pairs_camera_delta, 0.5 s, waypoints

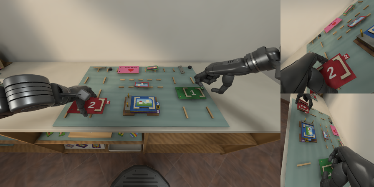R 267 -18 381, 0 66 75, -76 -48 43, 18, tips 17 24 106, 17 70 108, 6 43 74, -10 41 66, -22 39 59. L -233 50 429, 0 66 75, 0 75 -66, 86, tips 15 3 124, 23 -99 126, 6 -97 125, -10 -43 55, -22 -42 51. Base. Head 0 36. Camera 421, 0 -66 -75

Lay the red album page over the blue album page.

R: position x=+1 y=+0 z=+0 rotation rx=+0.0 ry=+0.0 rz=+0.0 grip=+1 thumb thumb_x=-1 thumb_y=-1 thumb_z=+0 index index_x=+0 index_y=+0 index_z=+0 middle middle_x=+0 middle_y=+0 middle_z=+0 ring ring_x=+0 ring_y=+0 ring_z=+0 little little_x=+0 little_y=+0 little_z=+0 | L: position x=+182 y=-42 z=-13 rotation rx=+0.0 ry=+0.5 rz=+0.1 grip=-14 thumb thumb_x=+0 thumb_y=-15 thumb_z=+1 index index_x=+0 index_y=+2 index_z=+1 middle middle_x=+0 middle_y=+9 middle_z=+0 ring ring_x=+0 ring_y=+0 ring_z=+0 little little_x=+0 little_y=+0 little_z=+0 | base forward=+0 left=+0 turn_left=+0.0
